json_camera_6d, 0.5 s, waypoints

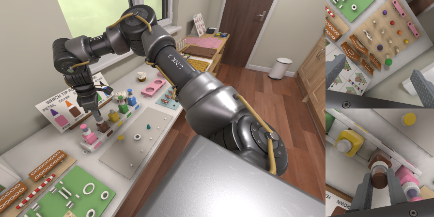R -297 33 612, 0 74 67, 34 63 -70, 24. L -490 239 64, 0 75 66, 15 65 -74, 110. Base. Camera 553, 0 -75 -66
{"right": {"position": [-0.297, 0.033, 0.612], "rotation": [0.940, -0.226, 0.256, 0.341, 0.632, -0.696], "gripper": 0.024}, "left": {"position": [-0.490, 0.239, 0.064], "rotation": [0.988, -0.103, 0.113, 0.153, 0.655, -0.740], "gripper": 0.110}, "base": [0.000, 0.000, 0.000]}

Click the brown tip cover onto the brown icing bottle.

{"right": {"position": [-0.297, 0.032, 0.612], "rotation": [0.938, -0.232, 0.257, 0.347, 0.623, -0.702], "gripper": 0.036}, "left": {"position": [-0.492, 0.238, 0.066], "rotation": [0.988, -0.104, 0.112, 0.153, 0.653, -0.742], "gripper": 0.110}, "base": [0.000, 0.000, 0.000]}
